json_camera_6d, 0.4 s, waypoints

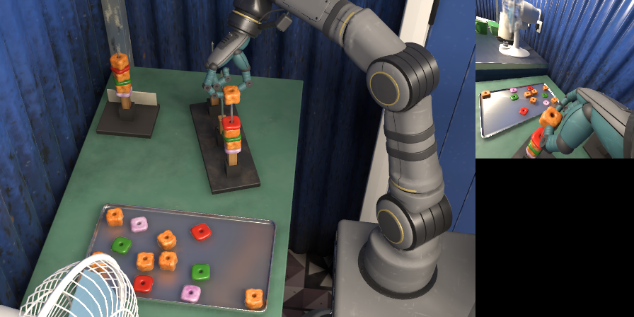R -13 -112 1212, 16 89 42, -92 29 -27, 14, tips 14 20 91, 14 57 92, 6 38 53. Base. Camera 1814, 0 -68 -74
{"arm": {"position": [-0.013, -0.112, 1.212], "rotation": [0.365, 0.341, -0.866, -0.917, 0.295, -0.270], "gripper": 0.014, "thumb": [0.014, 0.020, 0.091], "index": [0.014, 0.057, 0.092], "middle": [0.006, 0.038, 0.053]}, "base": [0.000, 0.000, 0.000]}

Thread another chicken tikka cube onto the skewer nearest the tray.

{"arm": {"position": [-0.013, -0.088, 1.239], "rotation": [0.364, 0.342, -0.866, -0.917, 0.294, -0.269], "gripper": 0.000, "thumb": [0.014, 0.023, 0.089], "index": [0.015, 0.052, 0.090], "middle": [0.006, 0.038, 0.053]}, "base": [0.000, 0.000, 0.000]}
